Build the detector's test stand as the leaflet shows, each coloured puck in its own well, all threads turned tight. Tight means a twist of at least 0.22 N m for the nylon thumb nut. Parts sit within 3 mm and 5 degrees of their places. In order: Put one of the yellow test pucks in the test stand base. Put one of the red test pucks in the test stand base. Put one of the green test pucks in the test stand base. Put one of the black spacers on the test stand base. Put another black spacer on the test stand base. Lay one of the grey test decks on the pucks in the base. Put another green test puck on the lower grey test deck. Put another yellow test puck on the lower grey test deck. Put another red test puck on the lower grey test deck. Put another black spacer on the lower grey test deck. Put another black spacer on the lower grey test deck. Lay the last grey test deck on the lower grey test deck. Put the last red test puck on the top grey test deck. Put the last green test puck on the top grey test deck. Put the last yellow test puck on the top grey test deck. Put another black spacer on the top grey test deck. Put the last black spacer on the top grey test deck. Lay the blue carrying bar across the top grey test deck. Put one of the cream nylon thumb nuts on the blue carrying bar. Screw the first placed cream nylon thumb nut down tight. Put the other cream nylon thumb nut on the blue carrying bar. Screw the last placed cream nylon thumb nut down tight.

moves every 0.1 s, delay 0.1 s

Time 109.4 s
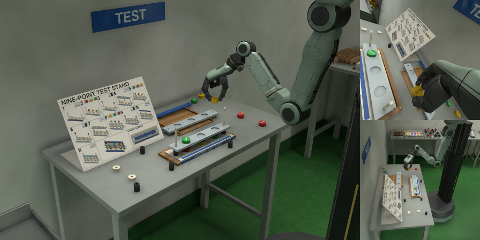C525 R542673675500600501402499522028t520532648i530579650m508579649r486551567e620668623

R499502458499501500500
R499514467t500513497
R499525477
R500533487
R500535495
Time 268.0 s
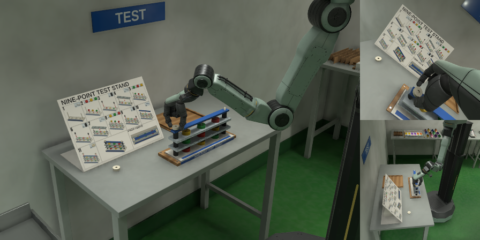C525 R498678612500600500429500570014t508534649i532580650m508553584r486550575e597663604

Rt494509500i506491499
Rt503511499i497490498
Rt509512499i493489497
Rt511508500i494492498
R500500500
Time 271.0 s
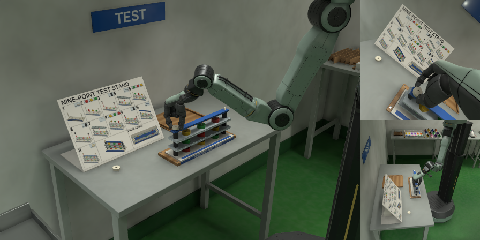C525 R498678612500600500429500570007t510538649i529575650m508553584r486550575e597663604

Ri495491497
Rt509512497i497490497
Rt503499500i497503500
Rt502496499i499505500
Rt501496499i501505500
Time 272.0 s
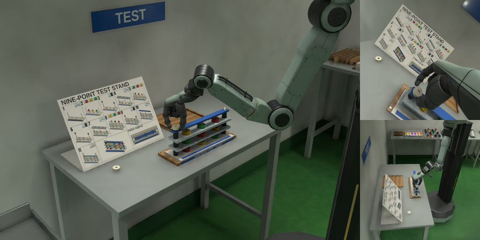C525 R498678612500600500429500570010t504536649i536577650m508553584r486550575e597663604

Rt505511499i497490498
Rt509511499i494489497
Rt510507500i495492498
Rt510506500i495493498
Rt511506499i495494498
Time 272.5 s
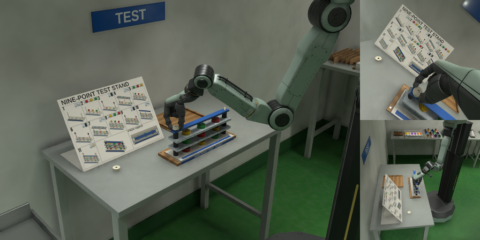C525 R498678612500600500429500570000t504543649i536570650m508553584r486550575e597663604

Rt512506498i494494497
Rt512507498i493494497
Rt513508498i493493497
Rt513509497i493492497
Rt513510497i494491497
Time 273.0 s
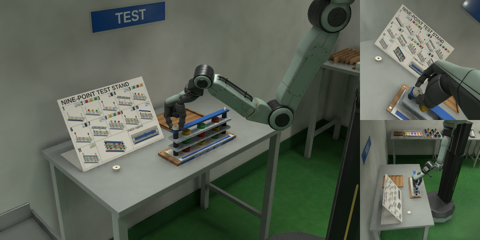C525 R498678612500600500429500570008t511537649i528576650m508553584r486550575e597663604

Rt511512497
Rt505500500i497501500
Rt503498499i498504500
Rt502497499i499505500
Rt497498500i504503500
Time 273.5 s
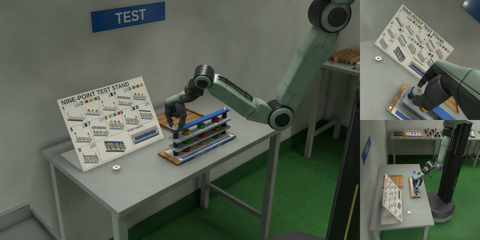C525 R498678612500600500429500570014t519533649i521580650m508553584r486550575e597663604

Rt489501500i510499500
Rt484505500i515494500
Rt485509500i514492500
Rt492509500i507492499
Rt502511499i500491498
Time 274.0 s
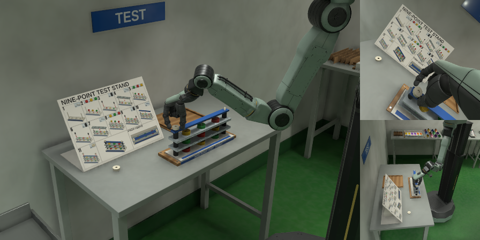C525 R498678612500600500429500570006t501539649i538574650m508553584r486550575e597663604

Rt508512499i494489498
Rt509511499i494489498
Rt510507500i495492498
Rt510506499i495493497
Rt512506499i494494497
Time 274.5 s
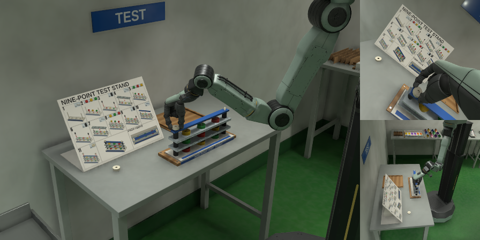C525 R498678612500600500429500570001t504542649i535571650m508553584r486550575e597663604

Rt513506498i493494497
Rt514508498i493493497
Rt514509497i493492497
Rt514511497i494491497
Ri495490497
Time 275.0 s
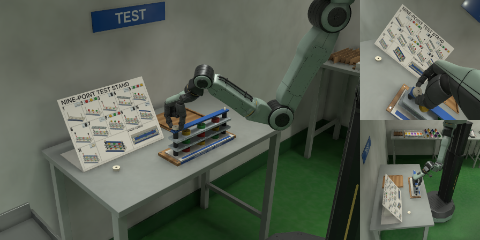C525 R498678612500600500429500570010t512536649i526577651m508553584r486550575e597663604

Rt510513497
Rt503499499i498502499
Rt501496499i500505500
Rt498497499i502504500
Rt492499500i507501500
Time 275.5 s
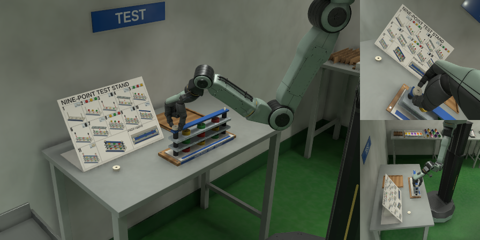C525 R498678612500600500428500570016t520533649i521581650m508553584r486550575e597663604

Rt485504500i513496500
Rt483508500i515492500
Rt489509500i511492500
Rt499510500i503491499
Rt507511499i496490498
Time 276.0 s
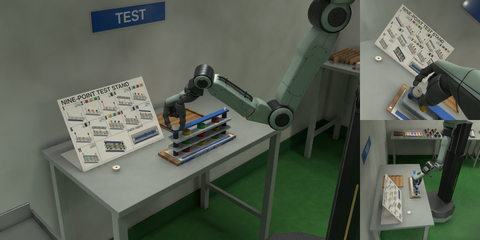C525 R498678612500600500429500570005t501539649i539574650m508553584r486550575e597663604

Rt510512499i494489497
Rt510507500i495493498
Rt510506500i495493498
Rt511506499i494494498
R500501500t512506498i494493497
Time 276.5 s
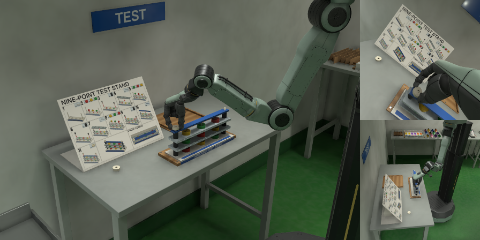C525 R498678612500600500429500570002t505542650i535572650m508553584r486550575e597663604

Rt512507498i493493497
Rt513508497i493493496
Rt512509497i493492497
Rt511511497i494491497
Rt509512497
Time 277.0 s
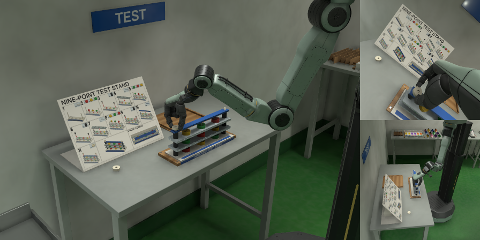C525 R498678612500600500429500570010t516536649i523577650m508553584r486550575e597663604

Rt504499500i497502500
Rt502496499i499505500
Rt501496499i500505500
Rt496498500i505503500
Rt488502500i511498500
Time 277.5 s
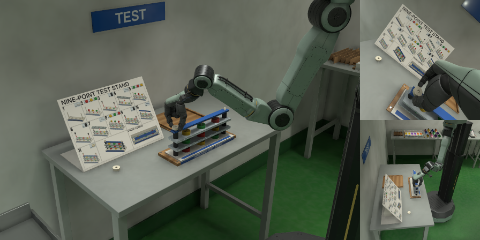C525 R498678612500600500429500570016t519532649i521582650m508553584r486550575e597663604

Rt483507500i515494500
Rt485509500i513492500
Rt494509500i506491500
Rt504510499i499490498
Rt510512499i494488497
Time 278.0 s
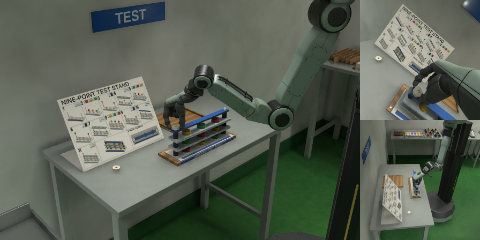C525 R498678612500600500429500570003t501541649i538573650m508553584r486550575e597663604

Rt510507500i494492498
Rt510506500
Rt510506499i495493497
Rt511506499i494493497
Rt512506498i493494497
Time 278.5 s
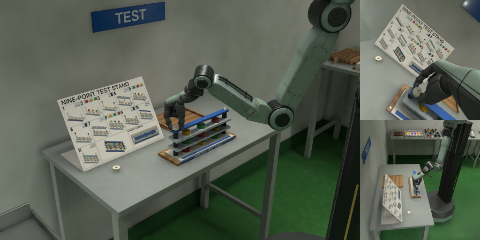C525 R498678612500600500429500570002t505542649i534572650m508553584r486550575e597663604

Rt513507498i492493497
Rt514509497i493492497
Rt513510497i494491497
Rt511512497i496490497
Rt505500500i496501500
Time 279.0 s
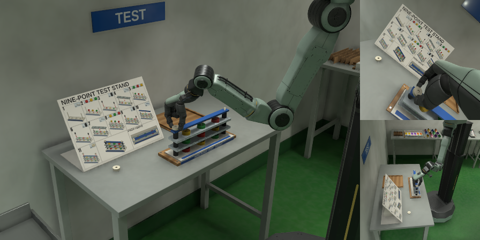C525 R498678612500600500429500570011t516535649i523577651m508553584r486550575e597663604

Rt503498500i498503500
Rt502497499i500505499
Rt499498499i503503499
Rt491500500i509500500
Rt485505500i514496500
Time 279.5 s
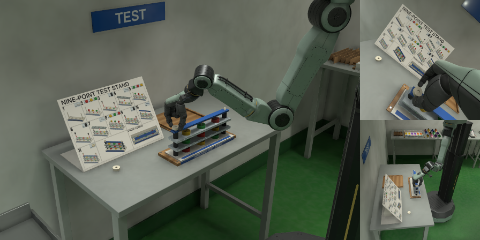C525 R498678612500600500429500570017t518532649i522582650m508553584r486550575e597663604

Rt484509500i515492500
Rt491509500i509492500
Rt500510499i501491499
Rt507512499i495489498
Rt510511499i494489497
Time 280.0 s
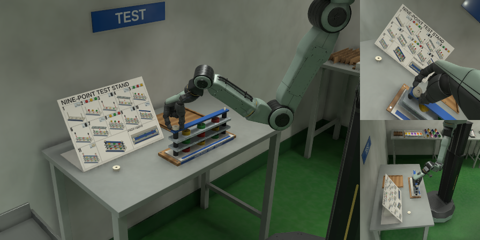C525 R498678612500600500429500570001t502542649i538572650m508553584r486550575e597663604

Rt510507500i495492498
Rt511507499i495492497
Rt511506499i494493497
Rt512506498i493493497
Rt513507498i492493497
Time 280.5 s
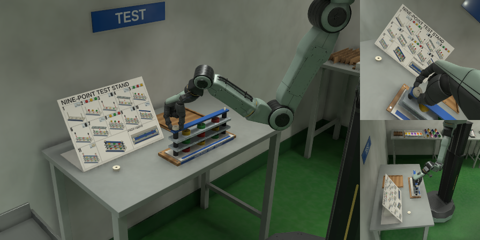C525 R498678612500600500429500570004t506540649i533573650m508553584r486550575e597663604

Rt514509497i493492497
Rt514510497i494491497
Rt512512497i495490497
hold
Rt502499500i497502500
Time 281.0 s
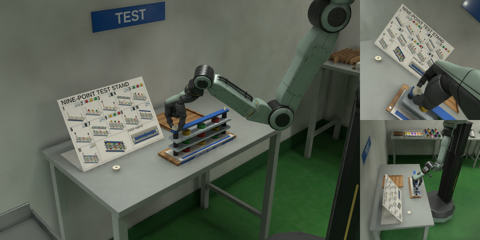C525 R498678612500600500429500570011t518535650i522578650m508553584r486550575e597663604

Rt501496499i499505500
Rt500496499i501504499
Rt494499500i506502500
Rt487503500i513498500
Rt483508500i515493500
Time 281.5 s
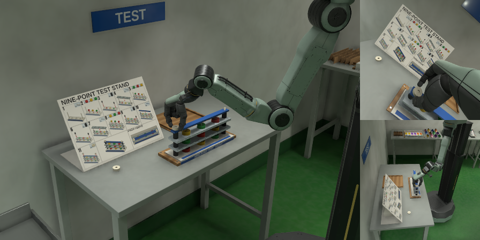C525 R498678612500600500429500570017t516532649i525582650m508553584r486550575e597663604

Rt487509500i512491500
Rt496509499i504491499
Rt505511499i497490498
Rt509512499i493489497
Rt510507500i495492498
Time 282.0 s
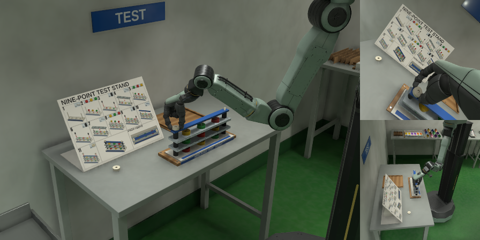C525 R498678612500600500429500570000t503544649i536570650m508553584r486550575e597663604

Rt510506500i495493498
Rt511506499
Rt511506498i494493497
Rt512507498i493493497
Rt513508498i492493497
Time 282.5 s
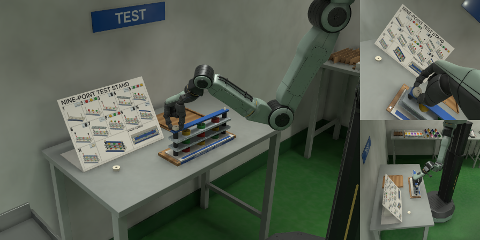C525 R498678612500600500429500570005t508539649i531574650m508553584r486550575e597663604

Rt513509497i493492497
Rt512510497i494491497
Rt510511497i496490497
Rt504500500i496501500
Rt502497500i498504500
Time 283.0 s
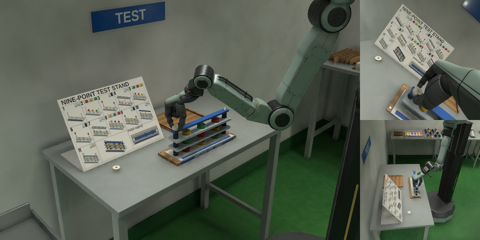C525 R498678612500600500429500570011t518535649i521577650m508553584r486550575e597663604

Rt502496500i500505500
Rt497497499i504503499
Rt490501500i511500500
Rt484506500i515495500
Rt484509500i514492500
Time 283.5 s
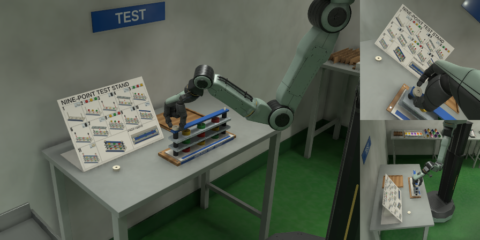C525 R498678612500600500429500570016t512532649i528581650m508553584r486550575e597663604

Rt492509499i507492499
Rt502510499i500491499
Rt509512499i495489498
Rt509511499i494489498
Rt510506500i495493498
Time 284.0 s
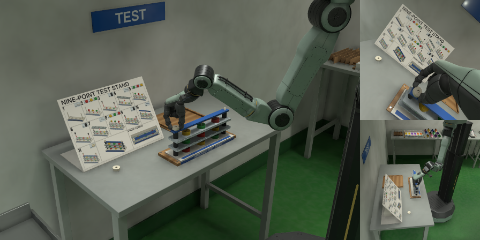C525 R498678612500600500429500570000t504543649i537570650m508553584r486550575e597663604

Rt510506499i494493497
Rt511505499i494494497
Rt512506498i493494497
Rt513507498i493493497
Rt514508498i493492497
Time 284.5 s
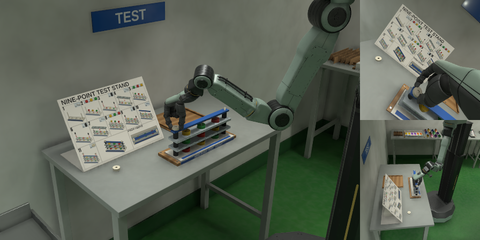C525 R498678612500600500428500570006t508539649i531574650m508553584r486550575e597663604

Rt513510497i494491497
R500500500t512511497i495490497
hold
Rt504499500i498503500
Rt502497500i499505500
